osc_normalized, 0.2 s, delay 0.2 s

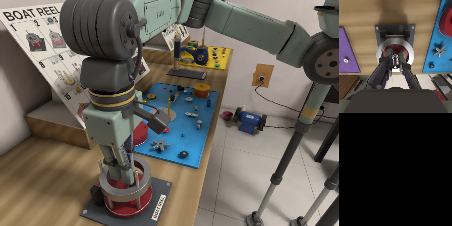R 682 261 94, 0 0 -100, -27 -96 0, 13. Camera 586 512 387, 5 -84 -55, -100 -6 1

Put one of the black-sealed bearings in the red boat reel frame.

[0.000, 0.000, -0.093, 0.000, 0.000, 0.000, 0.99]
